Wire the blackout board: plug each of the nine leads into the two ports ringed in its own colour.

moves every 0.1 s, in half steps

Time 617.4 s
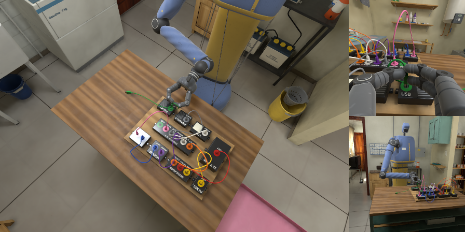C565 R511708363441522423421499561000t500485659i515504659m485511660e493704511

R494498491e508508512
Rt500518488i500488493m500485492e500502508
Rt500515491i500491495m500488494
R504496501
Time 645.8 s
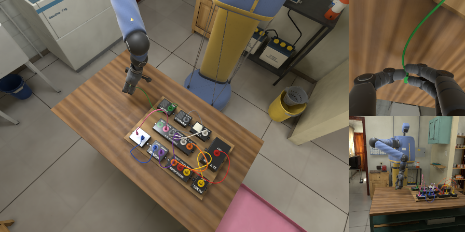C565 R455717392473596505467496406000t500487658i515505660m485512660e437585481

R507414495455496483500t500516490i500488492m500486493e447460638
R513434486449500479500t500518488i500486491m500485491
R516456481446504477500i500485490m500484491
R520474471446506477500t500519487
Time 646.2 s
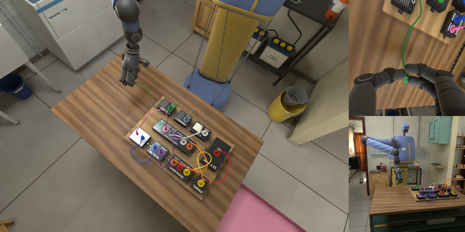C565 R458700389488594468464465413000t500487659i515504660m485512660e427582510

R525488466445508479500
R528496465447512481500e487548595
R528498465448514483500
R528496465452516484500
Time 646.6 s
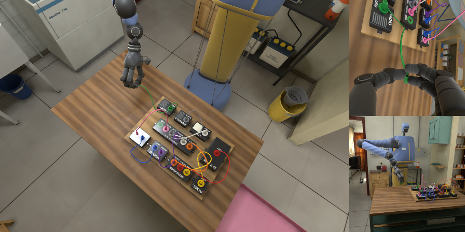C565 R463698380495577437452443434000t500487659i515504660m485512660e424591528

R527500467456518485500
R528500465457520483500
R528500463458522483500
R528500465461526482500
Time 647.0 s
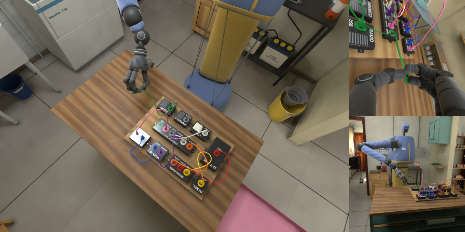C565 R468697372491557418437434460000t500487659i515504660m485512660e425601532

R530500465461528480500
R530502465462532478500e515570456
R530502463462536474500e520576441
R530502463463540470500e528586432
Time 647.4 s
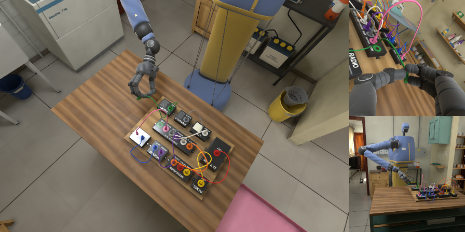C565 R473696364479538410420440493000t500487659i515504660m485512660e428615523

R530502465464542464500e536592424
R530500465467546461500e543594417
R530502463468550457500e553598409
R532504464469552453500e563598403
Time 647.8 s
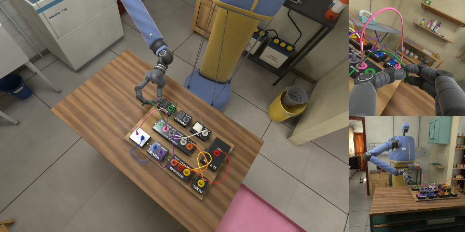C565 R478696356459526412411468532000t500487659i515504660m485512660e436633506

R534506464475548454500e566586405
R540514463482540460500e565572411
R545524460490530471500e561560419
R552536457497516485500e560550428
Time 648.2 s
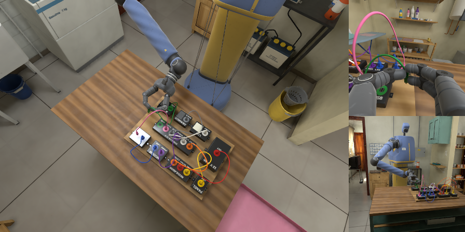C565 R483698350445529422418497557000t500487659i515504660m485512660e448647489

R555542458e554540437
R555534462t500517489i500487492m500485492e548532446
R547522469t500515490i500488493m500486493e539526459
R535508481t500513492i500489494m500488494e526516475
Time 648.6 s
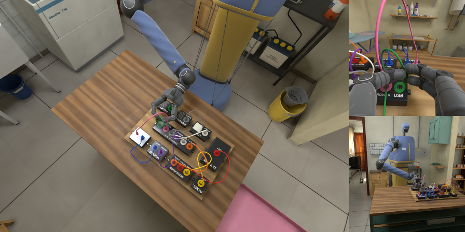C565 R495707340443531424420501560000t500487659i515504660m485512660e458653476

R520502490
R513498497
hold
hold
